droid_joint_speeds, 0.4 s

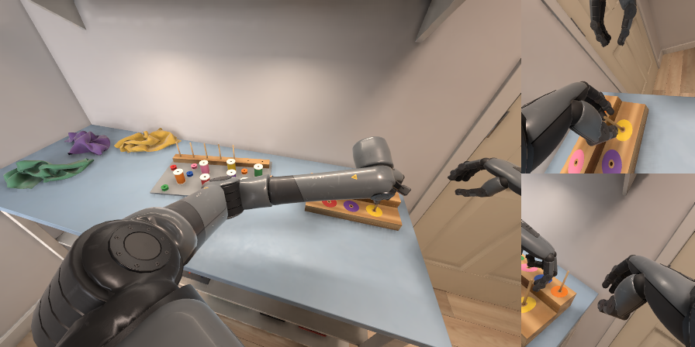R joints 52 35 -28 78 74 -48 -8, 758 -81 179, 23 44 -87, 71 53 46, 23, tips 17 27 123, 25 66 125, 6 66 125, -14 67 121. L joints 49 36 -45 97 35 -70 41, 672 60 100, 8 -5 -100, -95 29 -9, 20, tips 17 -29 123, 25 -65 125, 6 -65 124, -13 -40 66. Torso joints 582. Base. Head 41 40. Camera 114 56 547, 58 50 -64, 66 -75 0

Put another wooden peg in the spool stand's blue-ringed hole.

[0.00, 0.00, 0.00, 0.00, 0.00, 0.00, 0.00, 0.76, 0.000, 0.000, 0.000, 0.000, 0.000, 0.000, 0.000, 0.000, 0.000, 0.000, 0.000, 0.000, 0.05, 0.02, 0.05, 0.04, 0.05, -0.08, -0.01, 0.79, 0.000, 0.000, 0.000, 0.000, 0.000, 0.000, 0.000, 0.000, 0.000, 0.000, 0.000, 0.000, 0.000, 0.000, 0.000, 0.000, 0.00, 0.00]
